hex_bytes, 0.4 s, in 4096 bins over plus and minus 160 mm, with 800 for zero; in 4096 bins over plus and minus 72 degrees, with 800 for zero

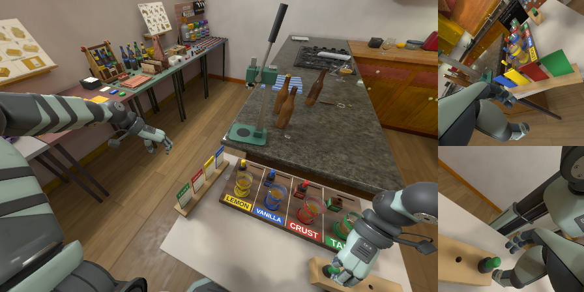R 311 506 65, 0 100 0, -70 0 -71, 40, tips 13 13 104, 20 66 106, 5 66 105, -9 34 55. L -224 453 415, 0 100 -1, -99 0 -13, 37, tips 13 -15 104, 20 -64 105, 5 -64 105, -9 -34 55. Base. Camera 640, 0 71 70, 100 0 0

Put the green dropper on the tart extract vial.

7FE8009368008008007F78008008008008008008008008008008008008008008008008008008A3800800800800800800800800800800800800800800800
